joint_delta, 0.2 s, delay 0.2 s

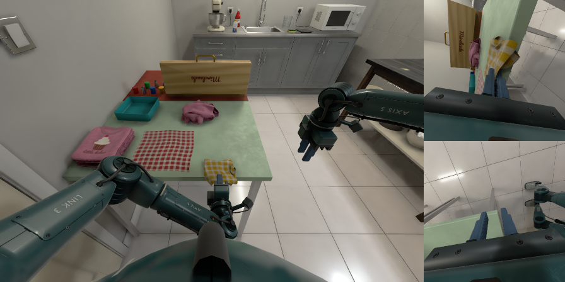R joints 98 55 -108 94 -86 78 -51, 485 -310 941, 0 0 -100, -100 1 0, 28. L joints 63 0 -126 87 -10 -95 36, 471 -30 815, 97 0 -25, -25 0 -97, 3. Torso joints 415. Base. Head 0 43. Camera 112 0 1348, 73 0 -68, 0 -100 0

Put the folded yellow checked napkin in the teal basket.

L562547572602598524430497
